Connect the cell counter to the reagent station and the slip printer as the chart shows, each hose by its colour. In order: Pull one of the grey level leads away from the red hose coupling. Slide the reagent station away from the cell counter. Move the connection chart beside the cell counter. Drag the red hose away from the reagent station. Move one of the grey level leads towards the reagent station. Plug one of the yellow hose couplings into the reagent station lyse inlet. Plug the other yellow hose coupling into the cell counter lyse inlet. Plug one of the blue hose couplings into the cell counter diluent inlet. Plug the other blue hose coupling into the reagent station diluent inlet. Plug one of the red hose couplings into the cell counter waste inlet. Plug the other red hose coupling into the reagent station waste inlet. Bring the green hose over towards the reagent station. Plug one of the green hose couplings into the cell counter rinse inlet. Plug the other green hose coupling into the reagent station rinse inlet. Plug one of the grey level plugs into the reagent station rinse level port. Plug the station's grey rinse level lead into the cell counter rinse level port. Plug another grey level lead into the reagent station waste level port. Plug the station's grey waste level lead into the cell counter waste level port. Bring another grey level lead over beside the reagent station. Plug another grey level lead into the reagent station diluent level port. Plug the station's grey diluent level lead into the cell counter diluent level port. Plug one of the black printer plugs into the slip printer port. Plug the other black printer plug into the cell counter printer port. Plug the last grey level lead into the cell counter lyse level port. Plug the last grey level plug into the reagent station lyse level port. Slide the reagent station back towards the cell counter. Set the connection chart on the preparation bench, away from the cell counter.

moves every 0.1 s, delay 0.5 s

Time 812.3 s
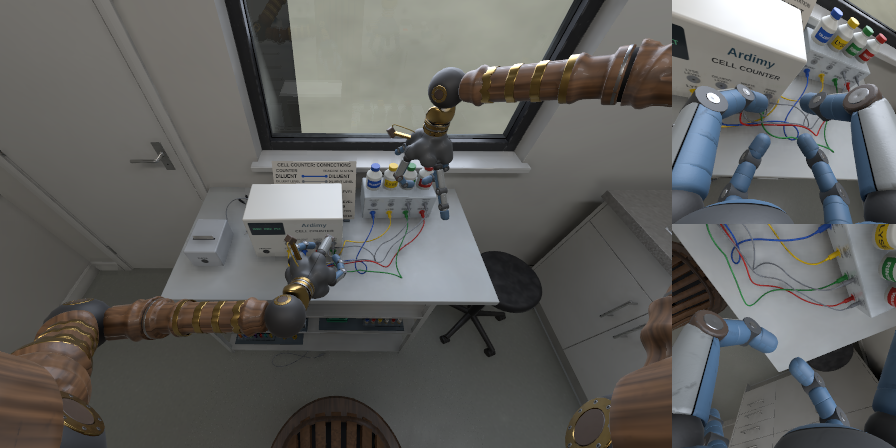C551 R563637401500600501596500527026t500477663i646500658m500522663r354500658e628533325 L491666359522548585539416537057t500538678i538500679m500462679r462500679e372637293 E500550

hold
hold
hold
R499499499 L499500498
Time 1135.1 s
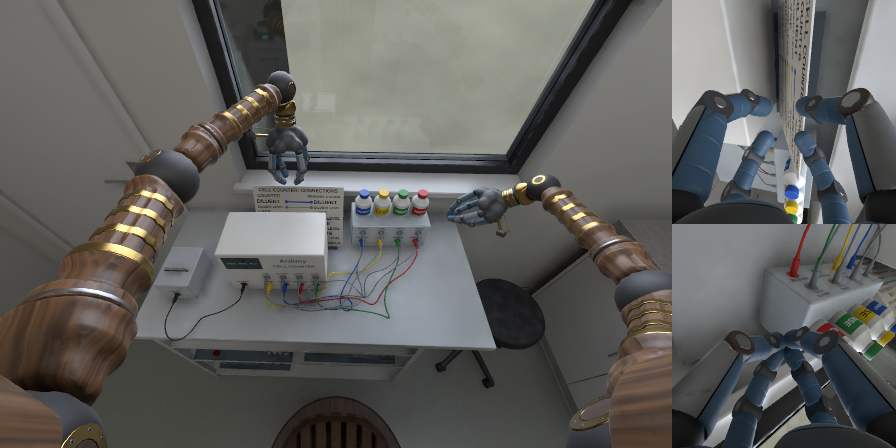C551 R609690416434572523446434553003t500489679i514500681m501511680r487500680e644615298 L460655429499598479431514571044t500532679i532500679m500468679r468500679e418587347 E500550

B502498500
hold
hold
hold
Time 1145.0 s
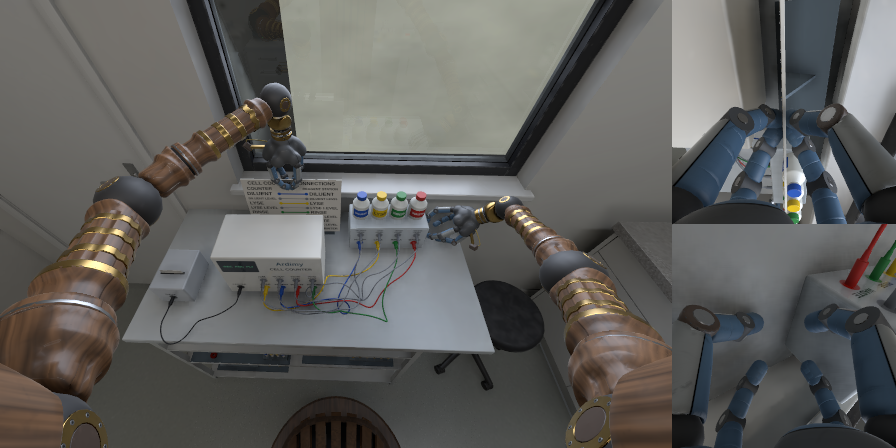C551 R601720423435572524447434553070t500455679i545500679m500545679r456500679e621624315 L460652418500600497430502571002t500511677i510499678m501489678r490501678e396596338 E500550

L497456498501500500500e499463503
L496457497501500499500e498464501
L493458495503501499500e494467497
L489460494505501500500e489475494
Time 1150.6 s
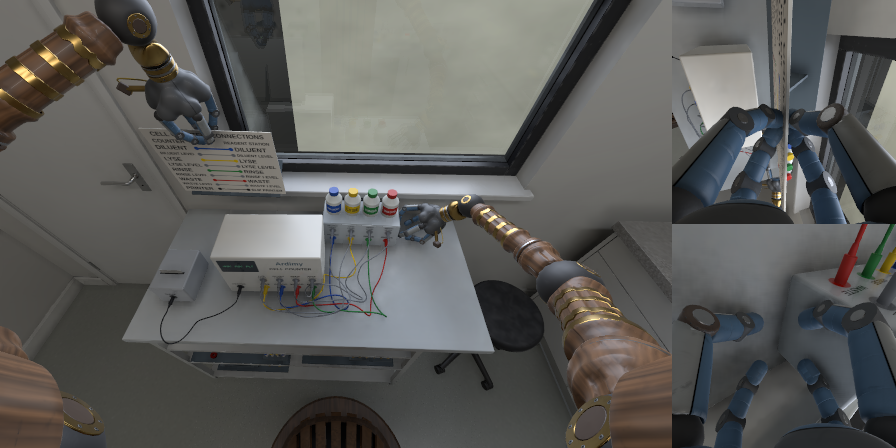C551 R570720426435572524451436560064t500455679i543492678m500539677r456500679e620629312 L414599404501596527430481569002t500511677i511499678m501489678r490501678e350564307 E500550

Ri518519504m507526505 Lt501476483
Ri524518504m512527504 Lt501476483
Lt501476483
Lt502476483r534485473
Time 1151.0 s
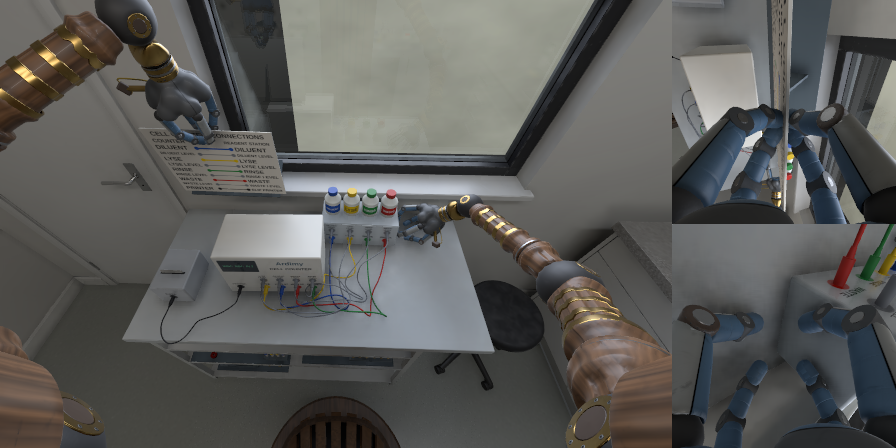C551 R569720426435572524451436559065t500455679i538498677m496540677r456500679e620629312 L414599404501596527430481569002t500511677i511499678m501489678r490501678e351564307 E500550

Lt502476483
Lt502477483
R484497498499501501500 Lt502477483i460508465
R482498498497503501500 Lt502477483
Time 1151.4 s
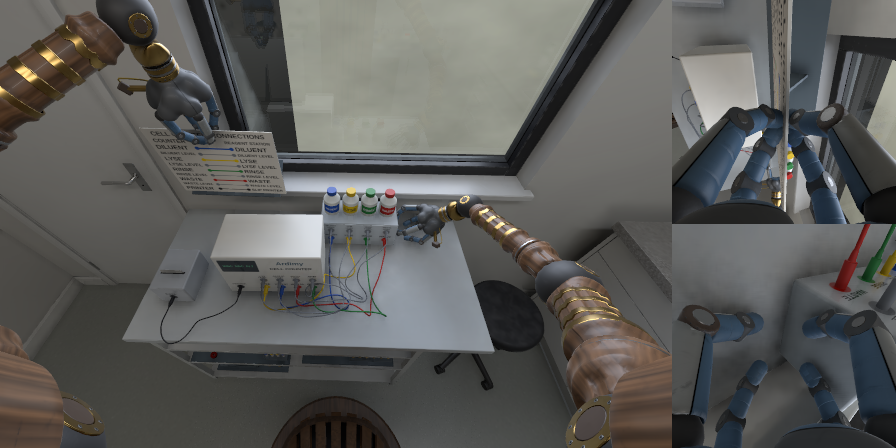C551 R569721426435572524451436560074t500455679i541505678m498549679r456500679e620629312 L414599404501596527430481569002t500511677i510499678m501489678r490501678e351564307 E500550

R478498498496503501500 Lt502477483
R473498498496503501500i506489502m501484498 Lt502477483
R470499498497503501500i510485504m501480497 Lt502477483
R468501498497502501500i515485504m503480497 Lt502477483
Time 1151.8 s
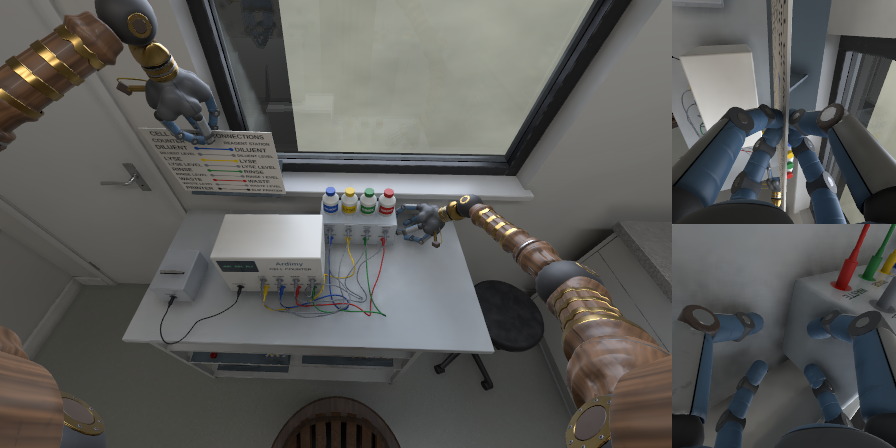C551 R569720426435572524452436561078t500455679i542507678m499553680r456500679e620629312 L414599404501596527430481569002t500511677i510499678m501489678r490501678e351564307 E500550

R473504498i523496505m506485497 Lt502477483
Ri527514507m509500501 Lt502477483
Ri527518508m512516504 Lt502477483
Lt502477483r534484472
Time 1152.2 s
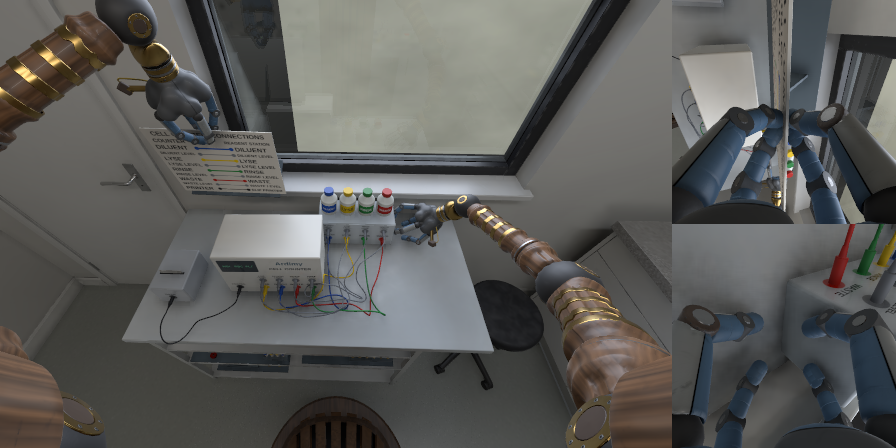C551 R564719426434571524457438566067t500455679i535493676m498542678r456500679e619629312 L414599404501596527430481569002t500511677i510499678m501489678r490501678e350564307 E500550

Lt502477483m497541464
Ri517518503m497522505 Lt502477484r534484473
Ri522518504m494525506 Lt502477484
Ri523518504m492526507 Lt502477484
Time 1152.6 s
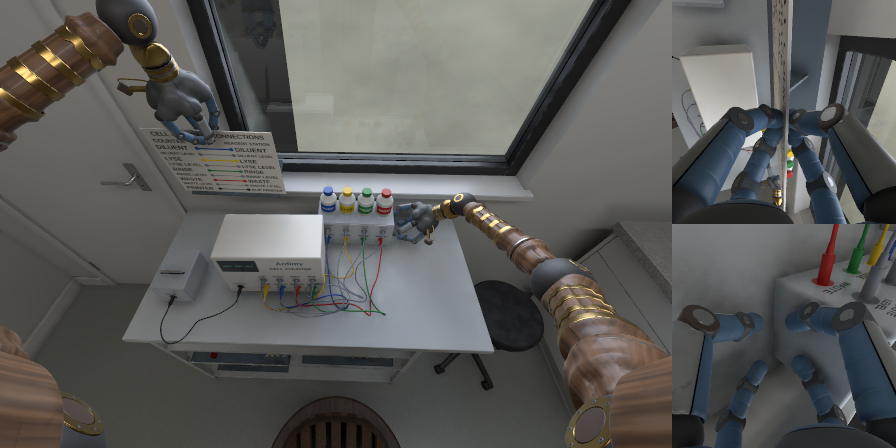C551 R562719426433571522457439567054t500455679i534485676m501529675r456500679e618629314 L414600404501596527430481569002t500511677i510499678m501489678r490501678e351564307 E500550

Ri526518505m497526505 Lt502477484
Ri527519505m505527505 Lt502477484
Rm514524503 Lt502477484r534483473
R490498499 Lt502477484
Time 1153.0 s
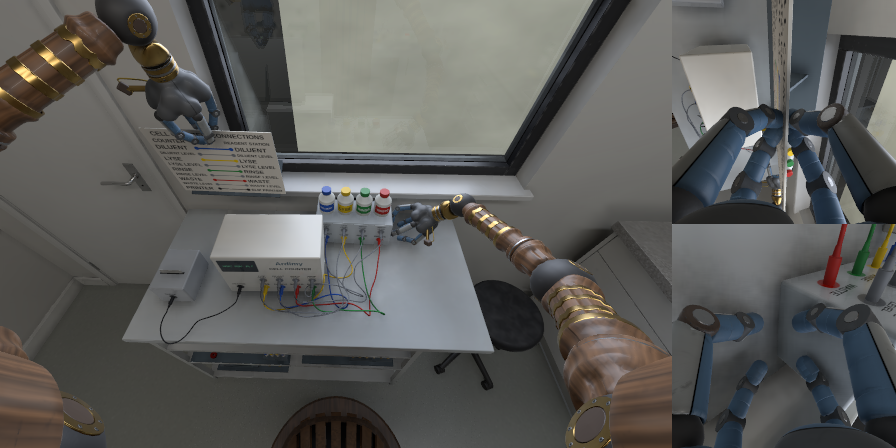C551 R562720426433571522457439567060t500455679i536490676m500535676r456500679e618629313 L414599404501596527430481569002t500511677i510499678m501489678r490501678e350564307 E500550

R499497499 Lt502477484i460509465
R507497498e498496505 Lt502477484
R514497498i501501501m503485498e498495505 Lt502477484
R515487496i495496500m501480497e506492501 Lt502477484m496541464
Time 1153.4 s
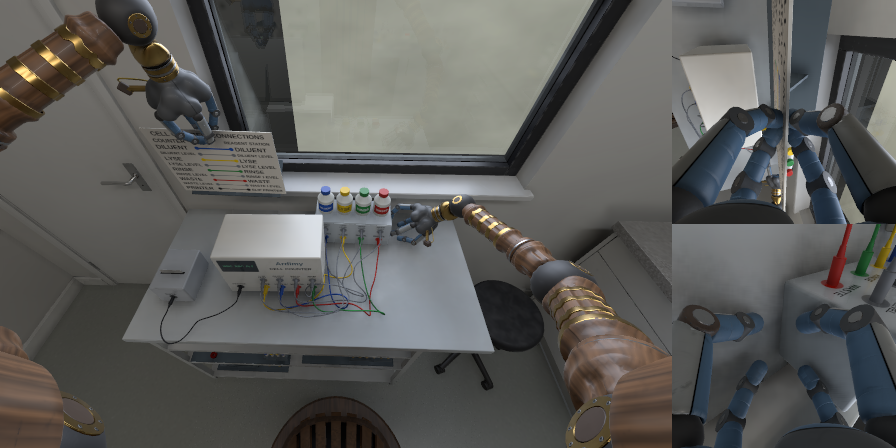C551 R562721426434572523457439567075t500455679i539494677m492550680r456500679e618630312 L414599404501596527430481569002t500511677i510499678m501489678r490501678e350564307 E500550

R513471493499500499500i487491498 Lt502477484
R512457491i494497499 Lt502477484
R510450489498499499500i499500499m500498499 Lt502477484
R506447488497498499500i502502500e524473497 Lt502477484
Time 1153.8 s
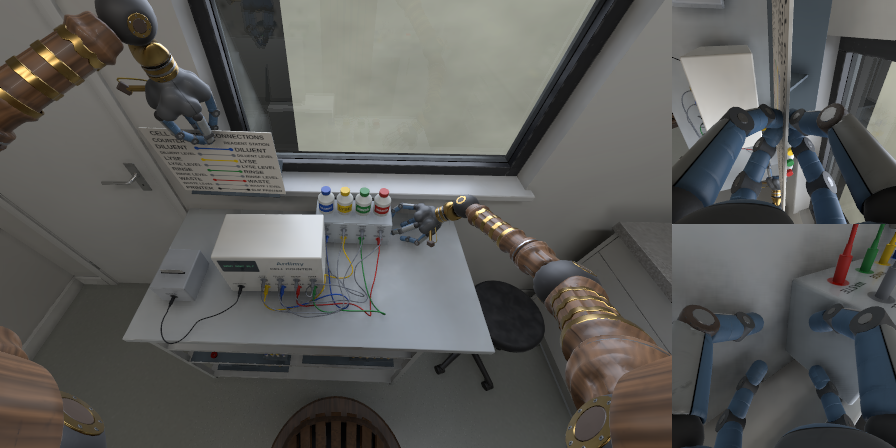C551 R568720426434572523457439567087t500455679i553506680m503562682r456500679e620629312 L415599404501596527430481569002t500512677i510499678m501489678r490501678e351564307 E500550

R499445488497498499500e522469499 Lt502477484
R492446487497498499500e518471501 Lt502477484r534482473
R487447487497498498500e513473503 Lt502477484
R481449486497497498500e509473506 Lt502477484
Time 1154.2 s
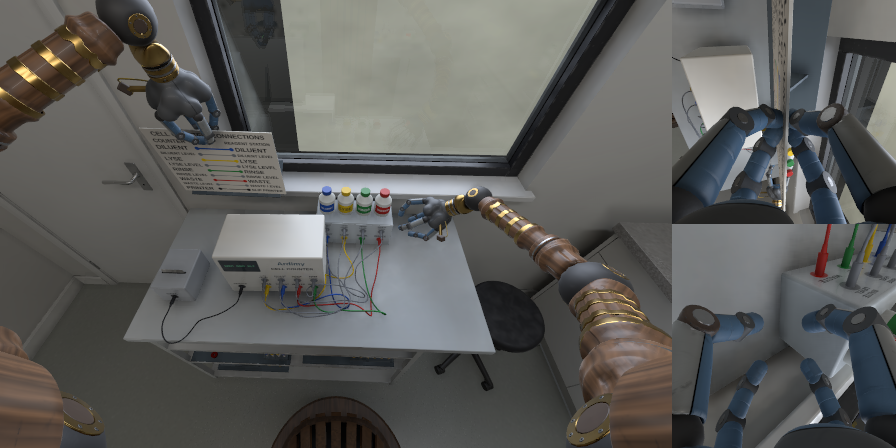C551 R573704423436573522456441568066t500455679i543499679m502541678r456500679e632622307 L415600404501596527430481569002t500512677i510499678m501489678r490501678e352564307 E500550

R477451487497497499500e506472509 Lt502477484
R470456488497498499500e501475513 Lt502477484
R462462490497498499500e495478517 Lt502477484
R455469492497497499500e488481523 Lt502477484
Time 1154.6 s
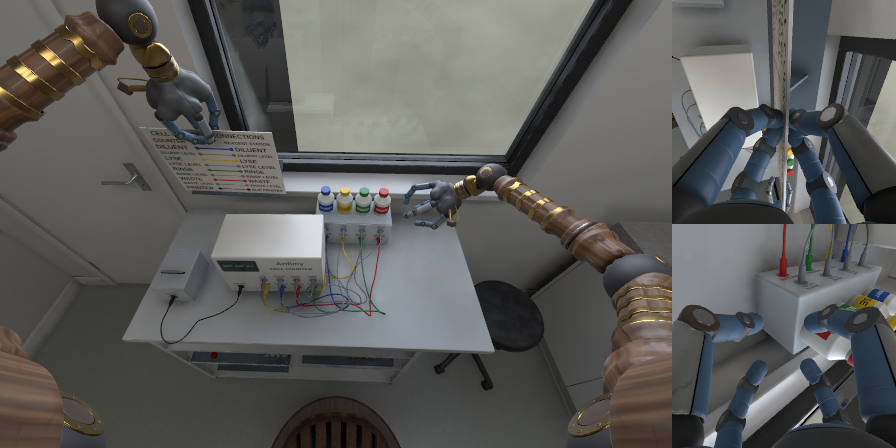C551 R570681417438576518453445570066t500455679i544500679m502541678r456500679e643609305 L415599404501596527430481569002t500511677i510499678m501489678r490501678e352564307 E500550

R452476494497498499500e483484526 Lt502477484m496541463
R449482496497498499500e479488527 Lt502477484
R447487497498498499500e475490529 Lt502477484i460509464
R446491498498498500500e471493530 Lt502477484
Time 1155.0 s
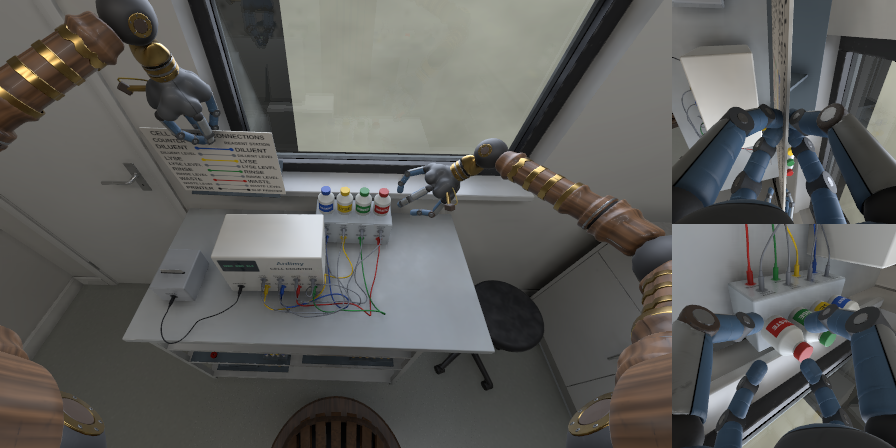C551 R557662412439578513450450570066t500455679i544500679m502541678r456500679e645597309 L415599404501596527430481569002t500511677i510499678m501489678r490501678e351564307 E500550

R446493498497498499500e468493530 Lt502477484
R447497498e466496529 Lt502477484
R447500498499499500500e465498527 Lt502477484
R447504499499499500500 Lt502477484
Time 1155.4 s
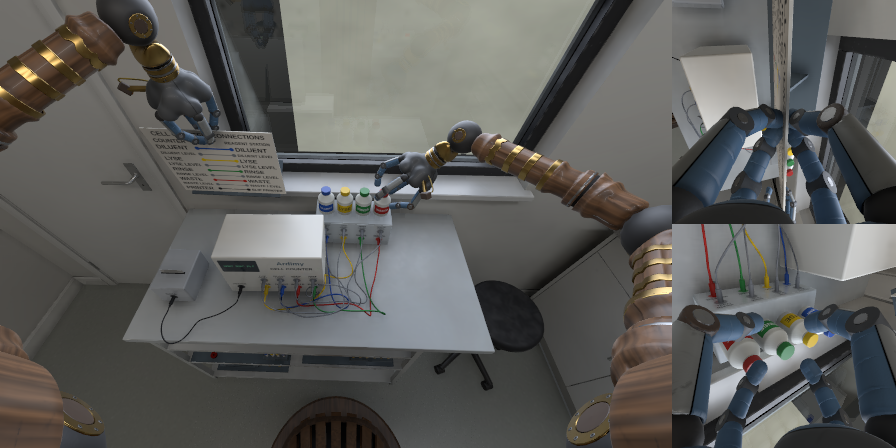C551 R535655410441580508447454571066t500455679i544500679m502542678r456500679e638590319 L415600404501596527430481569002t500512677i510499678m501489678r490501678e352564307 E500550

R448507499499499499500 Lt502477484
R452508500e461505521 Lt502477484
R458507500499500500500e464503518 Lt502477484
R472505499e474503512 Lt502477484
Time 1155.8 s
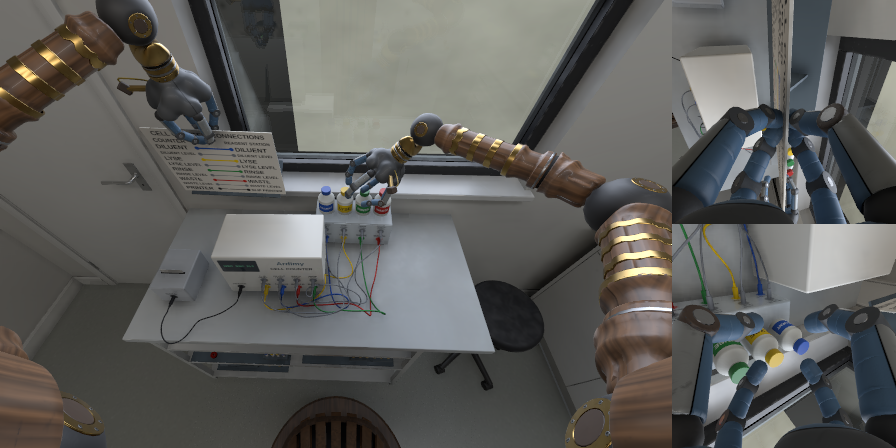C551 R511654410442581503444457571066t500455679i544500679m502542678r456500679e624587331 L415600404501596527430481569002t500511677i510499678m501489678r490501678e352564307 E500550

Lt502477484
R501498498 Lt502477484
R503498498 Lt502477484
Lt502477484
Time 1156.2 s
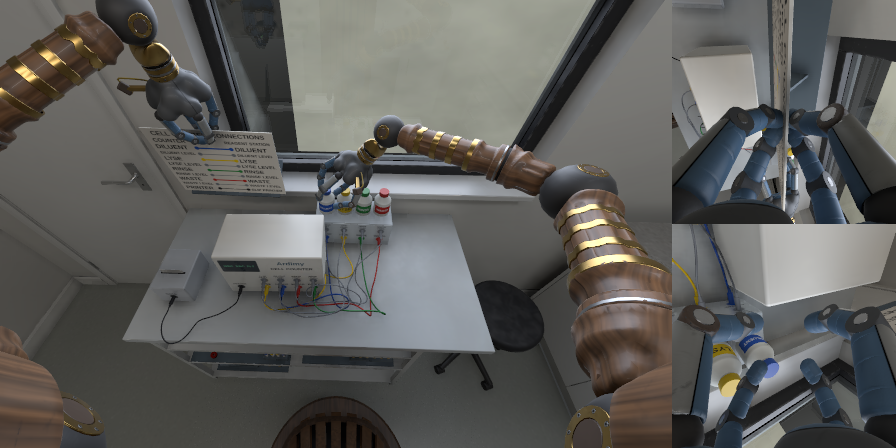C551 R490657410443582501443460572066t500455679i544500679m502542678r456500679e609588340 L415600404501596527430481569002t500511677i510499678m501489678r490501678e352564307 E500550

Lt502477484m495541463
Lt502477484
R502500500 Lt502477484
R504501500 Lt503477484
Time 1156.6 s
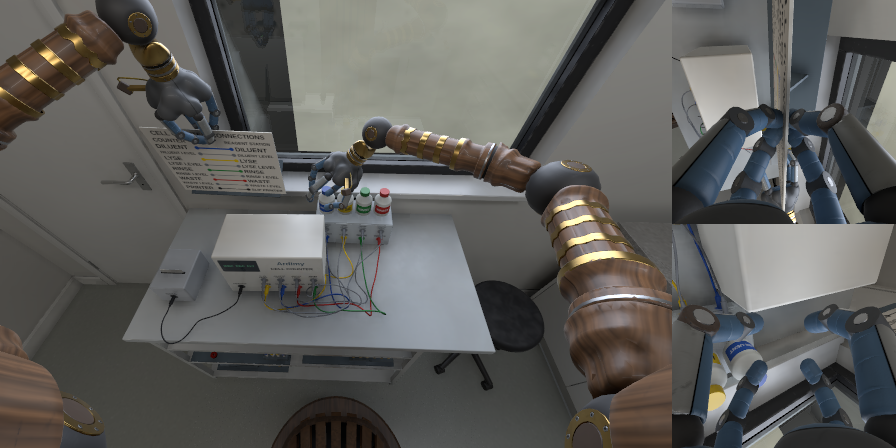C551 R487657410443582501443460572066t500455679i544500679m502542678r456500679e607588341 L415599404501596527430481569002t500512677i510499678m501489678r490501678e352564307 E500550

Lt503477484
Lt503477484i460510464
Lt503477484
Lt503477484
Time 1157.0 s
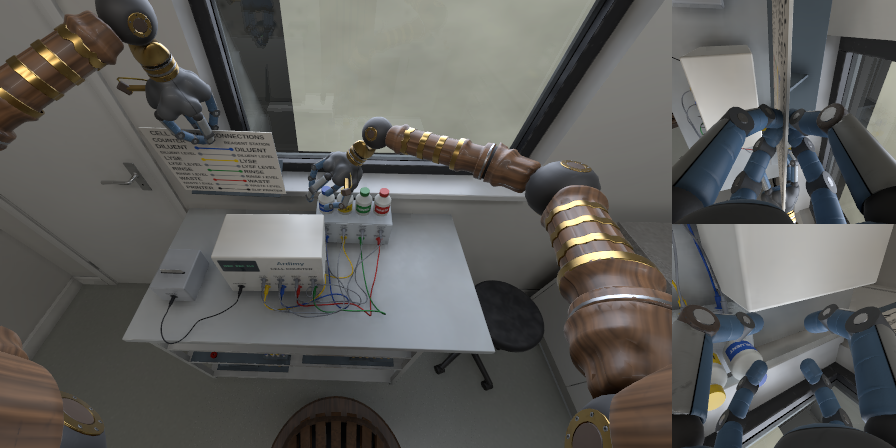C551 R487658410443582501443460572066t500455679i544500679m502542678r456500679e607588341 L415599404501596527430481569002t500511677i510499678m501489678r490501678e352564307 E500550

Rt500520501i489500502m499489502r511500502 Lt503477484
Rt500516504m498489502 Lt503477484
Rt500516503i489500502m498489501r511500502 Lt503477484
Rt500519499i488500501m499488501r512500501 Lt503477484
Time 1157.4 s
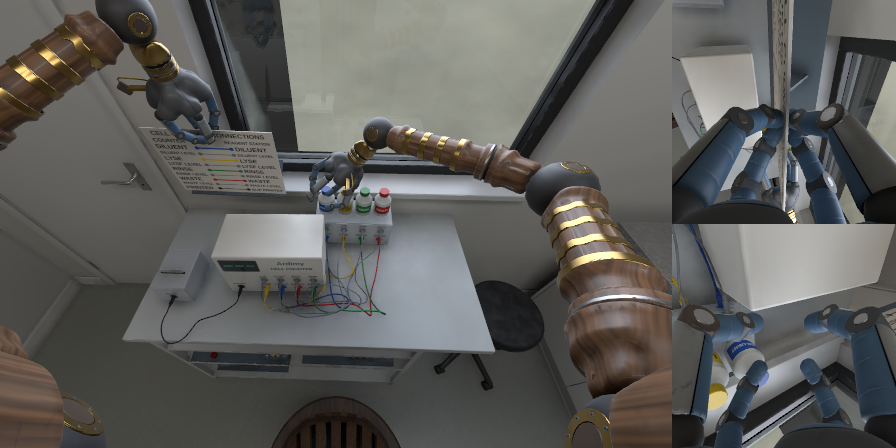C551 R488658410443582501443459572066t500455679i544500679m502542678r456500679e607588340 L415599404501596527430481569002t500512677i510499678m501489678r490501678e352564307 E500550

Rt500519496i488500500m500488500r512500500 Lt503477484
Ri488500500m500488500r512500500 Lt503477484
Ri488500499m500488499r512500499 Lt503477484
Ri487500498m500488498r513500498 Lt503477484
Ri487500497r513500497 Lt503477484
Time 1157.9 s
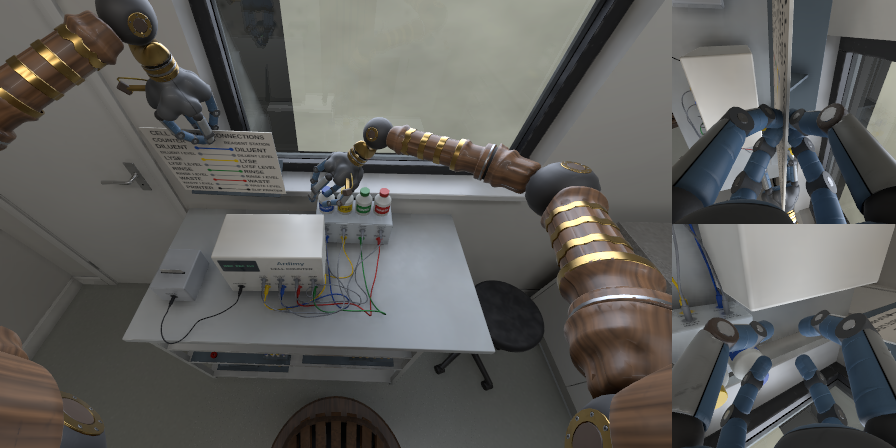C551 R488658410443582501443460572039t500473683i534500681m500531680r466500682e607588340 L415599404501596527430481569002t500512677i510499678m501489678r490501678e352564307 E500550

Lt503477484
Rm500497499 Lt503477484m495542462
Lt503477484
Lt503477484
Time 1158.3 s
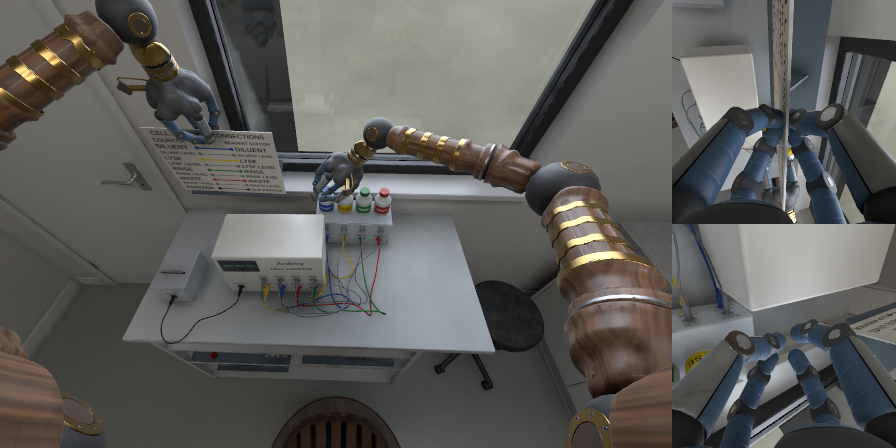C551 R488658410443582501443460572008t500490679i521500682m500518681r479500682e607588341 L415599404501596527430481569002t500512677i510499678m501489678r490501678e352564307 E500550

Lt503477484
Lt503477484
R502498498 Lt503477484
Lt503477484
Lt503477484
Lt503477484
Lt503477484
R500500498 Lt503477484
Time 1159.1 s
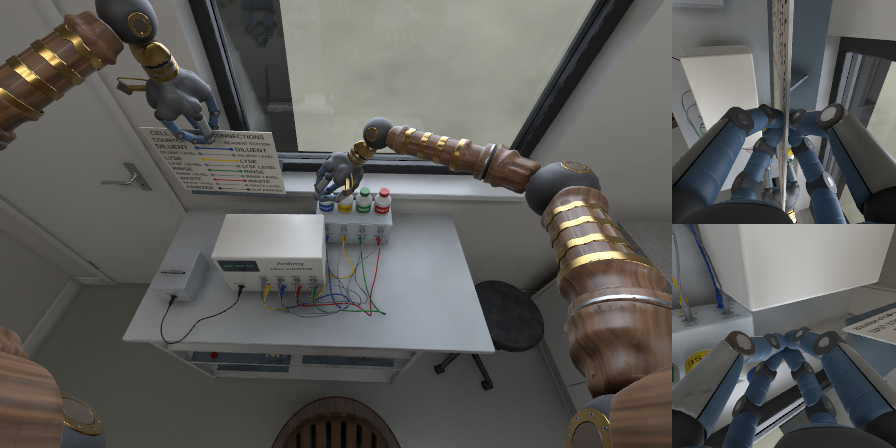C551 R488658410443582501443460572002t500490679i513500681m500511679r487500681e607588340 L415599404501596527430481569002t500512677i510499678m501489678r490501678e352564307 E500550

R498507500 Lt503477484
R495516502 Lt503477484
R492523503 Lt503477484
R491526503e481515504 Lt503477484
R493527501e484514502 Lt503477484m494542462
R496526500e486515501 Lt503477484
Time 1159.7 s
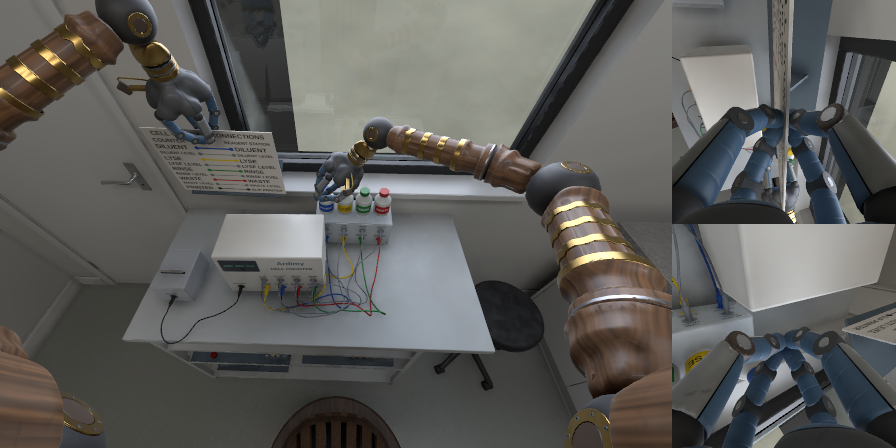C551 R487658410443582501443459572002t500490679i513500681m500511679r487500681e607588340 L415599404501596527430481569002t500512677i510499678m501489678r490501678e352564307 E500550

R499523499 Lt503477484
R500517498 Lt503477484
R501509498 Lt503477484
Lt503477484
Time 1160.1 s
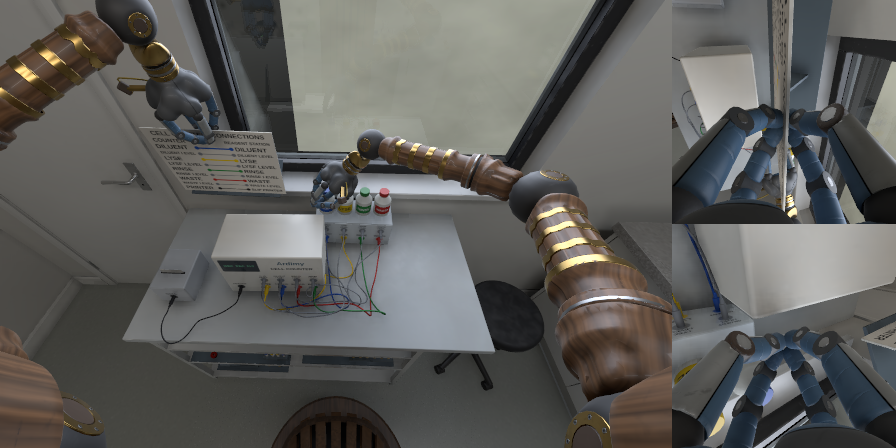C551 R483671412443582500443460572002t500490679i513500681m500511679r487500681e600595341 L415600404501596527430481569002t500512677i510499678m501489678r490501678e352564307 E500550

Lt503477484
R501498499 Lt503477485
Lt503477485
Lt503477484
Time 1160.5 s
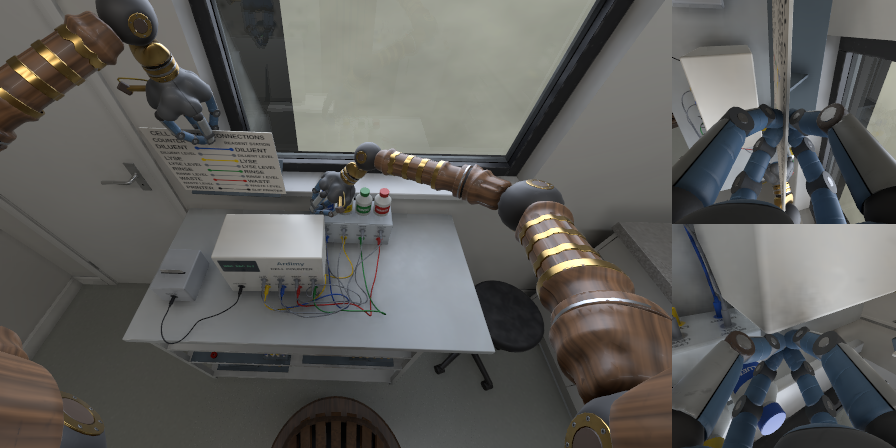C551 R483679412443582501443460572002t500490679i513500681m500511679r487500681e598600341 L415600404501596527430481569002t500512677i510499678m501489678r490501678e352564307 E500550

R501499497 Lt503477484
R501499493 Lt503477484
R501499490 Lt503477484
R501498489i495500497 Lt503477484
R500499486t500499501i493498496 Lt503477484
